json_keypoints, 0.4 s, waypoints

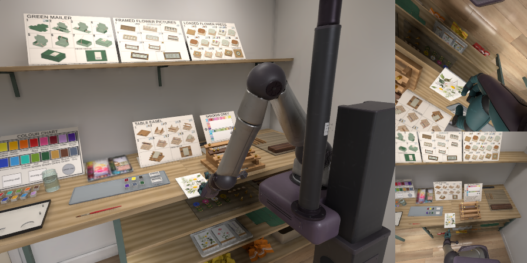R 363 279 103, 100 -2 1, 1 0 -100, 11, tips 17 28 106, 18 66 108, 6 43 74, -10 40 66, -22 39 60. Base. Camera -432 641 580, 89 -37 -27, -40 -92 -4
{"arm": {"points": [243.0, 281.5, 102.1, 362.9, 278.7, 118.6, 363.1, 278.6, 87.2], "thumb": [17.2, 28.1, 106.3], "index": [17.6, 65.8, 107.7], "middle": [6.1, 43.4, 74.4], "ring": [-10.2, 40.1, 66.1], "little": [-21.6, 38.9, 59.8]}, "base": [0.0, 0.0, 0.000]}

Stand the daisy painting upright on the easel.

{"arm": {"points": [264.5, 280.7, 8.9, 384.5, 278.0, 24.6, 384.5, 278.0, -6.8], "thumb": [17.8, 28.0, 105.5], "index": [17.5, 66.1, 107.7], "middle": [6.1, 43.4, 74.9], "ring": [-10.8, 40.2, 66.1], "little": [-21.4, 39.0, 59.8]}}
